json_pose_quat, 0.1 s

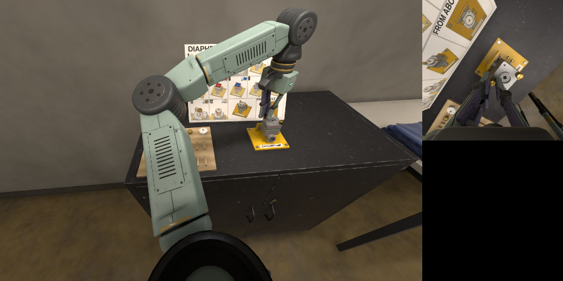R 683 -203 109, 0 1 -100, -76 -65 -1, 10. Camera 238 -1 422, 71 -1 -71, -2 -100 0
{"arm": {"position": [0.683, -0.203, 0.109], "rotation": [0.003, -0.907, 0.420, 0.000], "gripper": 0.010}}

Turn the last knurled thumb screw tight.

{"arm": {"position": [0.683, -0.203, 0.111], "rotation": [0.003, -0.908, 0.419, 0.000], "gripper": 0.000}}
